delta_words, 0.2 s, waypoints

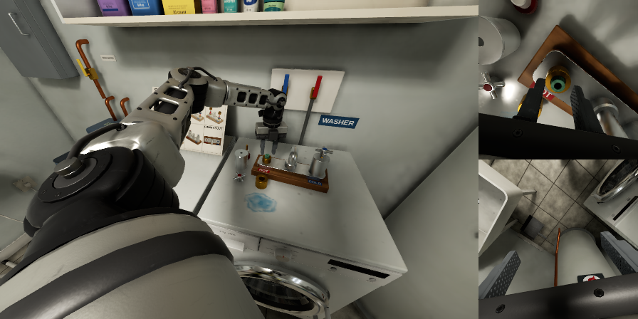R 439 54 -154, 0 100 0, -58 0 82, 110. L 119 377 543, 0 100 0, 100 0 9, 36. Base. Head 55 38. Camera 474, 0 61 79, 100 0 0

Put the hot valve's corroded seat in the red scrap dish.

R right 0 L down 13 near 1 B500500500
